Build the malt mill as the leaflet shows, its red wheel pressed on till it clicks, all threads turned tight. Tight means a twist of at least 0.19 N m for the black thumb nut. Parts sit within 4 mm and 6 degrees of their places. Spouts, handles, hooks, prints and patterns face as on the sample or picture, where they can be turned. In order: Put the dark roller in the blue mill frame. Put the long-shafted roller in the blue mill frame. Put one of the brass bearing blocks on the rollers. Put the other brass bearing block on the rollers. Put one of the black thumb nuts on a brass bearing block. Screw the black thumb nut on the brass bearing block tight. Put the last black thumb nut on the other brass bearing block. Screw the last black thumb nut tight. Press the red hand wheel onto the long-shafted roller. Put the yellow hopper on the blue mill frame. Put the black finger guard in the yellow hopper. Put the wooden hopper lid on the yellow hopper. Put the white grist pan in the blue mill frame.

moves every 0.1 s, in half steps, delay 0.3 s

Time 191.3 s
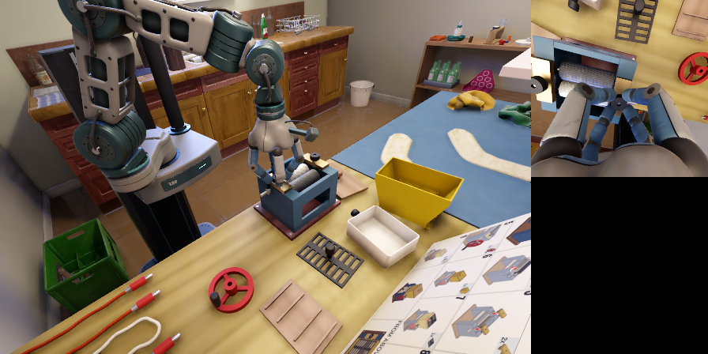C536 R501592373501600500402501480027t500477657i521500657m500523657r476500657e434498378

R500500500498394502500
R500500500498394502500i501500500
R500500500498394500500i502500500
R500500500500394500500
R500500500500394500500t500500501
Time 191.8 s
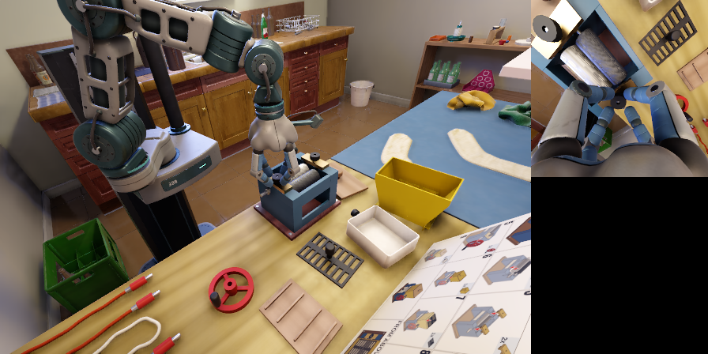C536 R501591373501600499443500418032t500475656i523500656m500526657r473500657e434498378

R502500500498394500500t500499501i502500501m500501500
R500500500498394500500
R500498500498394502500t500498501i502500501r499500500
R500500500498394502500m500501500
R500500502498392500500e496510498
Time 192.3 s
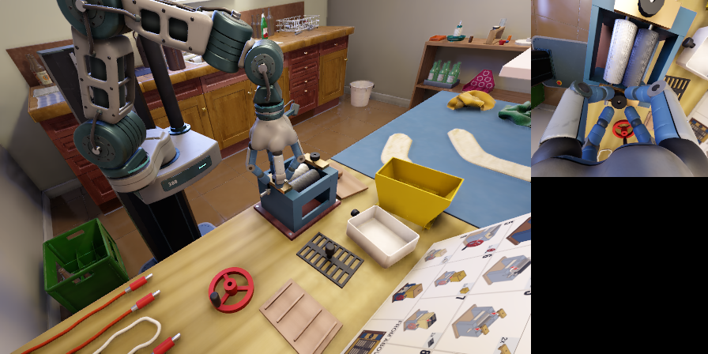C536 R501592373501600499535499406033t500475657i526500657m500527657r473500657e434498378

R500500502498392500500t500499500
R498498498498394500500
R502500500500394500500
R500500500500410502500
R498500498498450500500
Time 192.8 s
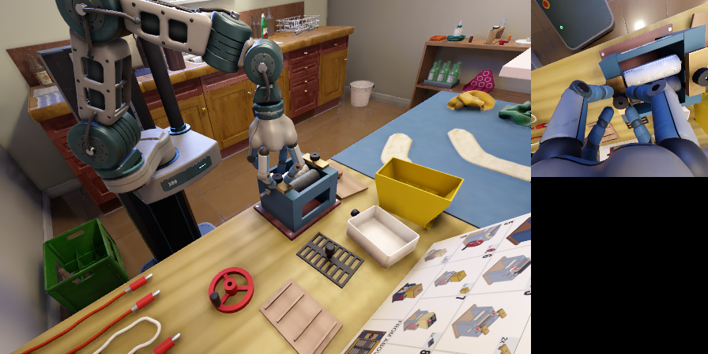C536 R501591373502600499599498485036t500473657i527500657m500527657r473500657e433499378

hold
hold
hold
hold
R500500500500504502500t500503500i497500500m500497500r503500500
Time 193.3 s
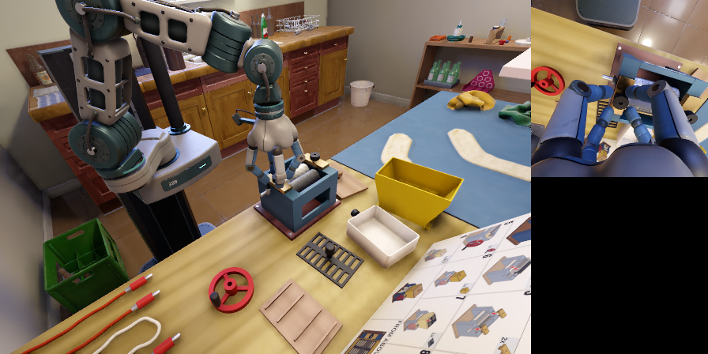C536 R501592373502600499598498517036t500473657i527500657m500527657r473500657e433499378

R500500500500508500500t500505500i496500500m500496500r504500500
R500500500500514500500m500496500
R500498500502524500500t500505500i496500500m500496500r504500500
R500500500502558500500t500505500i496500500m500496500r504500500
R500500500502592498500t500505500i501500500m500495500r504500500
R500500500502610498500t500499500m500501500r504500500
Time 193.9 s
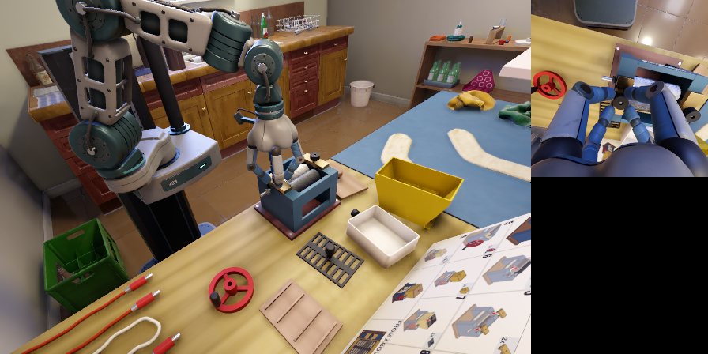C536 R501591373501600499600499506027t500478657i524500657m500524657r476500657e433499377

R502500500502614498500t500499500m500501500r504500501
R502500500502616500500r504500500
R500500500504616500500t500506497i493500497m500492497r505500497
R500500500504614498500t500515493i482500492m500481491r515500491
R502500500502614498500t500521489i473500485m500472484r525500484
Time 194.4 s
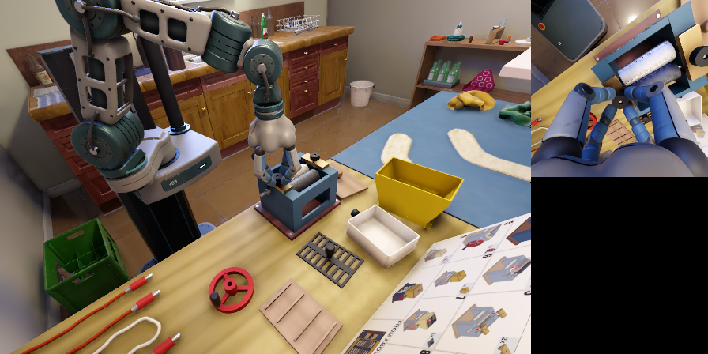C536 R501591373502600499564498423027t500478658i525500658m500523658r481500658e433498378

R502498500502616498500t500521489i471500484m500473484r527500483e498502500
R502498500502616498500r526500484
R504498498502616498500
R504498498502616498500m500475485r525499484
R504496496502616498500
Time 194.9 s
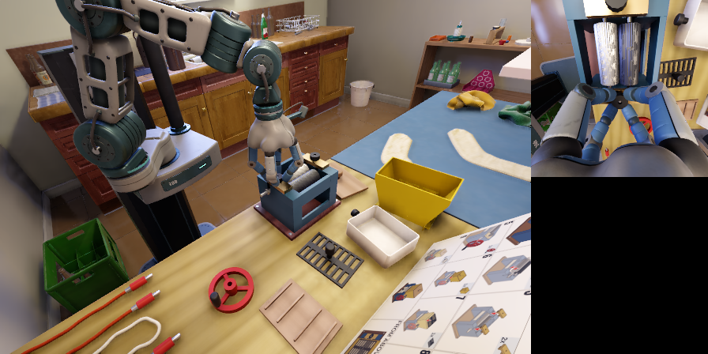C536 R500592374502600499466500406020t500480657i523500657m500518656r483500656e433498378

R504498496502610498500
R502498496500572500500i474499485r527499483
R500500500500488500500
Ri475499485r528499482
Ri475499485r528499482
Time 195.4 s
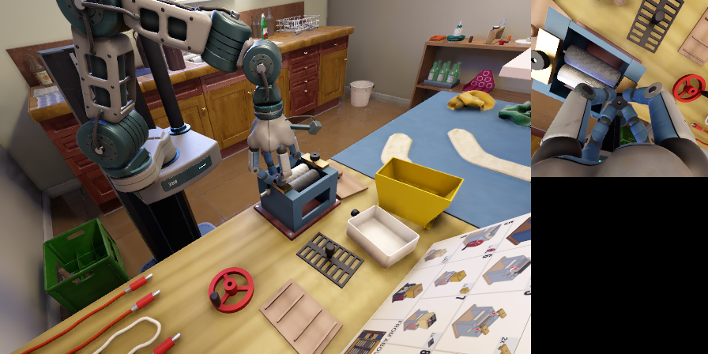C536 R501592374502600499406502467020t500480657i521500656m500519656r481500657e433497378

Ri475499485r528499482
Ri475499486r528498483
Rt500518491i478499488m500477487r525498485
R500500498500512500500t500515493i484498492m499482491r520498489
R500500498500524500500i484498492m499482491r520498489
R498500498500532500500t500516492i482498490m499480489r521498488
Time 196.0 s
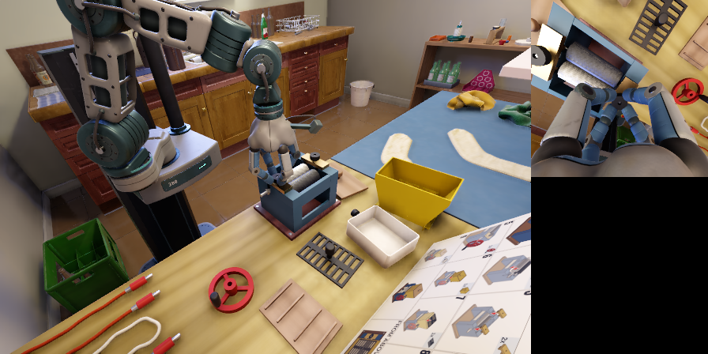C536 R501592374502600499411502455020t500480657i520500656m500519656r482500657e433497378

R498500498500532500500t500518491i479498489m499477487r524498486
R500500498500534500500t500520490i476498487m499475485r527498484
R500500500500496500500t500520489i474498485m499473484r528498483
R500500498500484500500i473498484m499474484r527498483
Rt500520489i472498484m499474484r526498484
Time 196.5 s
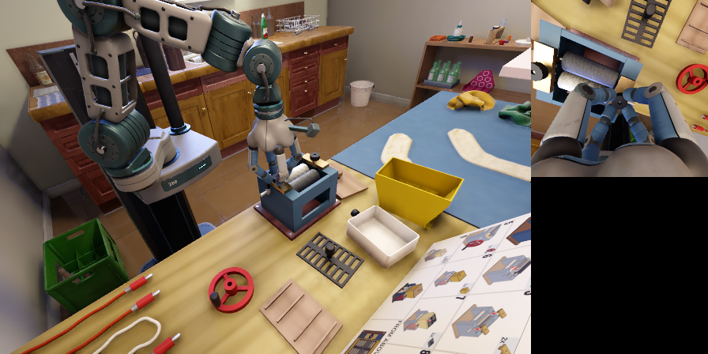C536 R501592374502600499403502478020t500480657i522500657m500519657r482500656e434497378

Ri472498484m499474484r526498484
Ri472498484m499474484r526498484
Ri472498484m499474484r526497484
R500500498500508500500i472498484m499474484r526497484
R500500498500512500500i472497484m499474484r526497484
R500500498500510500500i472497484r526497484
Ri472497484r526497484
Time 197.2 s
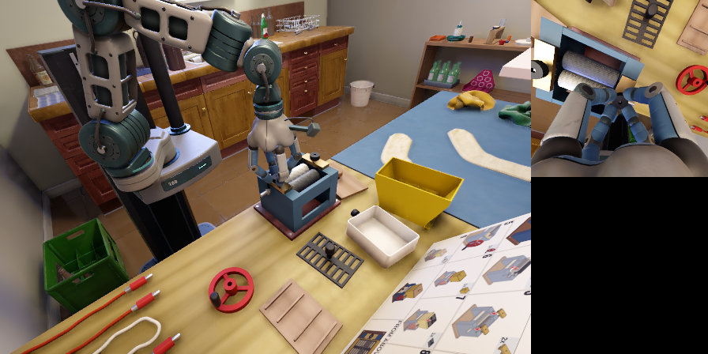C536 R501592374502600499404502471020t500480657i522500657m500519657r483500656e434497378

Ri472497484r526497484
Ri472497484r526497484
Ri472497484r526497484
R500500496500504500500i472497484r526497484
R500500496500510500500i472497484r526497484
R500500496502512500500i472497484r526497484
Ri472497483r526497484
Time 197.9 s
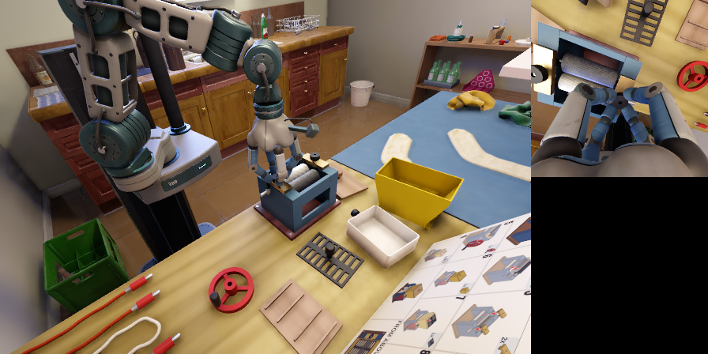C536 R501592374502600499403502477020t500480657i522500657m500519656r483500656e434497379

Ri472497483m499474485r526497484
Ri472497483m499474485r526496484
Ri472497483r526496484
Rt500516492i477497487m500479488r521497488
R500498496t500506497i491499496m500492496r508499496
Rt500499500i501500500m500501500r499500500
R500496496t500497500i503500500m500503500r497500500
R500494498t500496500i505500500m500505500r495500500
R500490498t500489499i511500500m500512500r487500500
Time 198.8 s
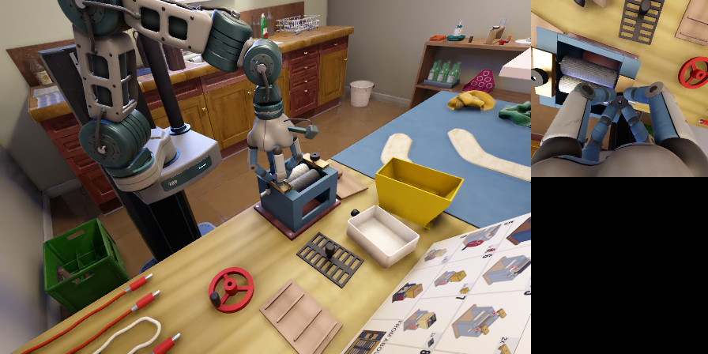C536 R500592374502600499402502480022t500479657i523500657m500520657r482500657e433497378

R500484500t500489500i507500501r486500500
R497470494498498498500t500493500i505500500m500508501r491500500
R492458487498496498500i501500500
R483466474498486496500t500501500
R477486460496476496500
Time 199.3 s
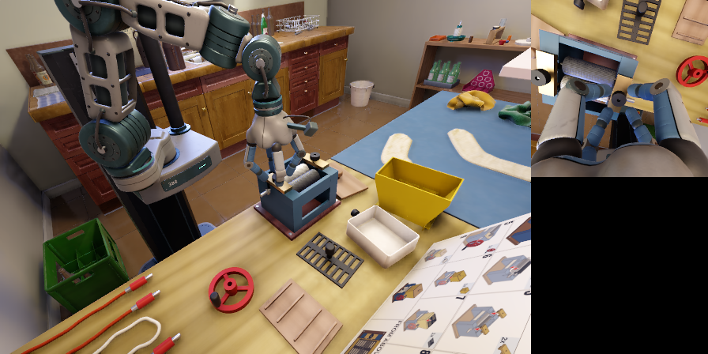C536 R500588373503600499402502481046t500466657i532500658m500531657r467500657e431496378

R475502457493468495500r500500501
R477508460493464495500
R478510462491464493500
R478512462489466495500
R478514464489466495500
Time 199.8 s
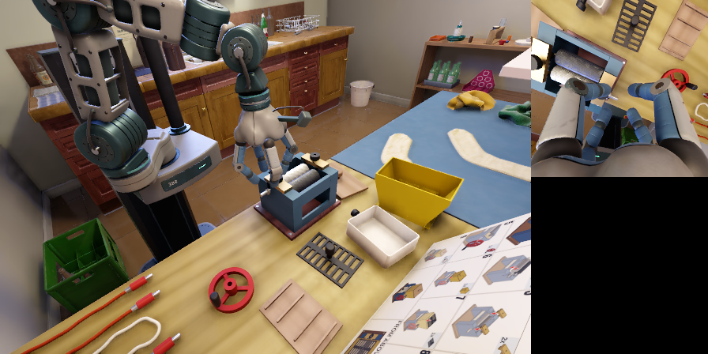C536 R494584363508600496410505456046t500467657i532500657m500532658r467500658e423495377

R480514464490466497500
R478516464490466499500
R478518464490464499500
R480520464490464501500
R480520464492464503500
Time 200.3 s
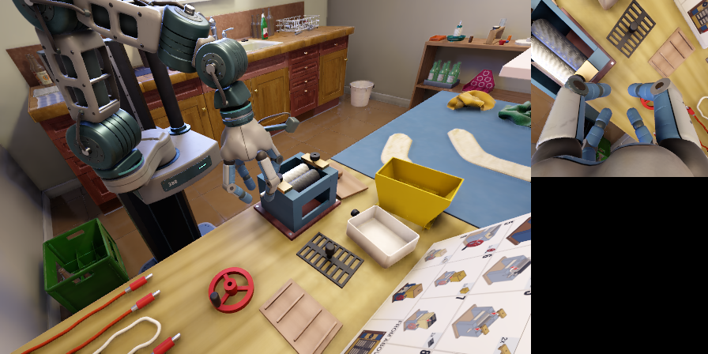C536 R489588354513599490426503432046t500467657i532500657m500532658r467500658e417494376

R480522464493466505500
R480522464493466505500
R480522464495464507500
R482522466497464508500
R482522464499466510500
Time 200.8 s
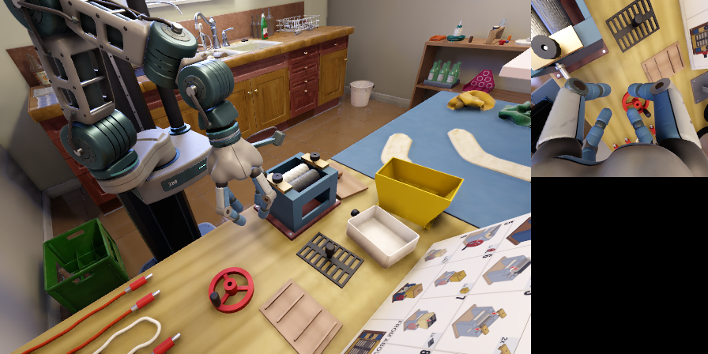C536 R484593345514598487452496412046t500467657i532500657m500532658r467500658e415494374

R480522466501466510500
R480522466501464510500
R482522466503464510500
R482522466505466509500
R482522466505466509500
